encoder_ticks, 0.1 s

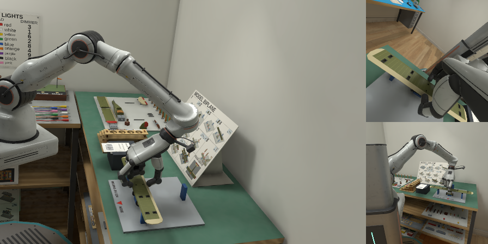R joints 64 45 74 -57 115 111, 227 -532 71, 1 4 -100, -88 48 1, 29, tips 23 33 155, 24 101 157, 9 64 89, -14 61 80, -31 59 72. Torso joints 485. Base. Camera -599 -1291 793, 74 56 -38, 64 -75 16
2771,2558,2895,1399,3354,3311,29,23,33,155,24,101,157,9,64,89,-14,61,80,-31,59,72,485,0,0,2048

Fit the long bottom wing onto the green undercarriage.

2770,2560,2895,1401,3351,3314,14,23,38,154,24,96,155,9,64,90,-15,61,80,-30,59,73,485,0,0,2048
